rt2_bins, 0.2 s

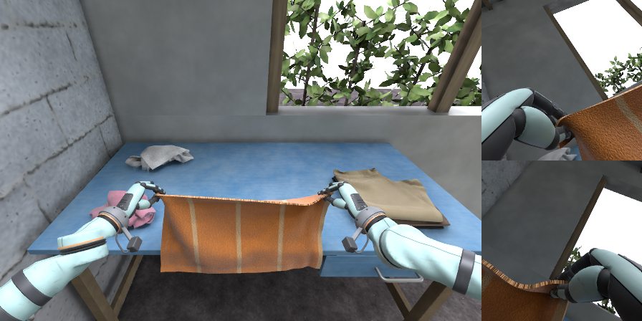R 624 -217 990, 69 43 -58, 65 0 76, 0, tips 13 39 105, 19 44 106, 3 41 105. L 625 215 989, 69 -43 -58, -65 0 -76, 0, tips 11 -38 103, 19 -45 105, 3 -43 104. Base. Head 0 24. Camera 156 0 1387, 85 0 -53, 0 -100 0

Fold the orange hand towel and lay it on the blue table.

0 140 128 123 128 132 130 255 128 128 128 128 128 128 128 128 128 141 127 124 126 134 126 255 128 128 128 128 128 128 128 128 128 128 128 128 128 128
